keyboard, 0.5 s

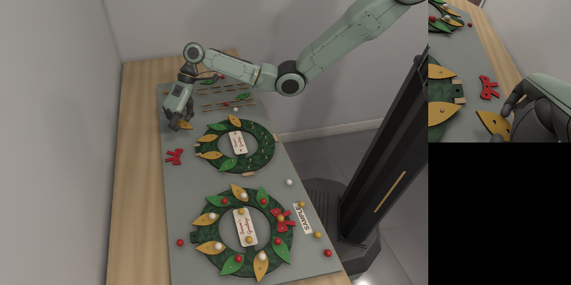R -140 714 778, -1 100 -1, -56 -2 -83, 18, tips 22 31 128, 23 82 130, 8 54 78, -14 50 70. Base. Camera 1636, -2 72 69, 100 3 0

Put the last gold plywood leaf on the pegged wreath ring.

> d73 r2 s51 e23 x15
